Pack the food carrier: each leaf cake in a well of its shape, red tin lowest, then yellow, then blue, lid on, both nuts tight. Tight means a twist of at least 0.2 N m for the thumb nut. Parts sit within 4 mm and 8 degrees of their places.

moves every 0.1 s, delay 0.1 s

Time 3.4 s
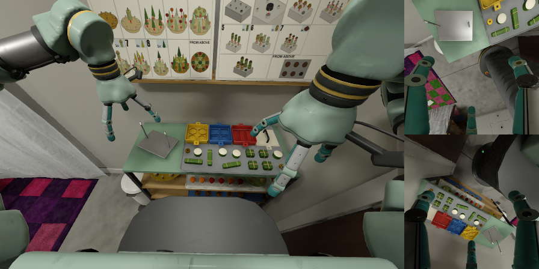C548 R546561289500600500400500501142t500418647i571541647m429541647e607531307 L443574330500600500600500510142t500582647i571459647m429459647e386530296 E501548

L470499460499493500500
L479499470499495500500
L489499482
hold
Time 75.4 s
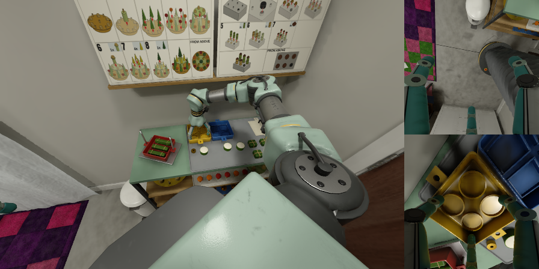C549 R495647386499600504541505409113t500435648i556532649m445532650e556562357 L393574250500600500564500577142t500582647i571459647m429459647e370532186 E461548

R503470487516500502500t500474491i530517486m470518486
R500456478516498502500i531517486m468519485
R495449470512494501500t500474491i532516485m466520483
R485448466505488499500t500473492i534517484m464521482
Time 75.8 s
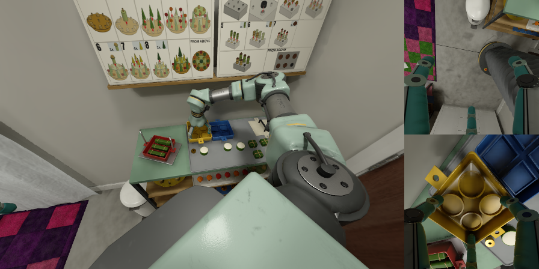C549 R496639383497598519542518411114t500434647i556535648m445531649e563558355 L393574250500600500564500577142t500582647i571459647m429459647e370532185 E461548

R477450465500483497500i535517483m462522481e484471504 Le500500503
R471453467497480495500i537517482m461523479
R469455469496479495500i538518481m459524478
R468458471496478495500t500473491i539518480m458525476
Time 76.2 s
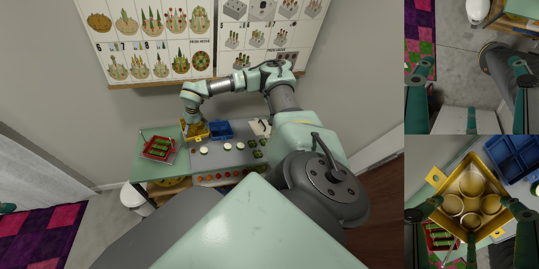C549 R489622372496597522557520420114t500434648i556535648m445532650e560548356 L393573250500600500564500577142t500582647i571459647m429459647e370532186 E461548

R468461472496478496500t500472491i540518479m456525475
R468470475496478496500i542518478
R468482480496478496500i543518476m456524474
R467492484496478496500t500471490i544518475
